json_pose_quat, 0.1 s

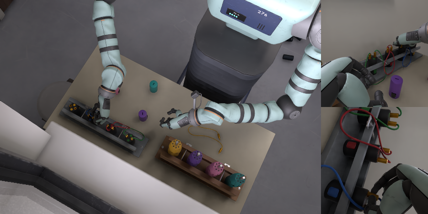R 588 -344 85, 58 -51 -63, 69 72 5, 0, tips 14 30 90, 16 46 92, 5 37 53. L 450 -105 110, -18 -69 -70, -97 26 0, 8, tips 15 -25 90, 15 -54 91, 5 -36 62. Base. Camera 754 12 1312, -26 -12 -96, -48 88 2
{"right": {"position": [0.588, -0.344, 0.085], "rotation": [0.405, 0.347, 0.835, -0.136], "gripper": 0.000, "thumb": [0.014, 0.030, 0.090], "index": [0.016, 0.046, 0.092], "middle": [0.005, 0.037, 0.053]}, "left": {"position": [0.450, -0.105, 0.110], "rotation": [0.304, 0.562, -0.733, 0.234], "gripper": 0.008, "thumb": [0.015, -0.025, 0.090], "index": [0.015, -0.054, 0.091], "middle": [0.005, -0.036, 0.062]}, "base": [0.000, 0.000, 0.000]}

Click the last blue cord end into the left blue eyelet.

{"right": {"position": [0.589, -0.346, 0.078], "rotation": [0.406, 0.333, 0.835, -0.165], "thumb": [0.018, 0.049, 0.078], "index": [0.020, 0.028, 0.077]}, "left": {"position": [0.451, -0.106, 0.110], "gripper": 0.009, "index": [0.014, -0.054, 0.091], "middle": [0.005, -0.037, 0.062]}}
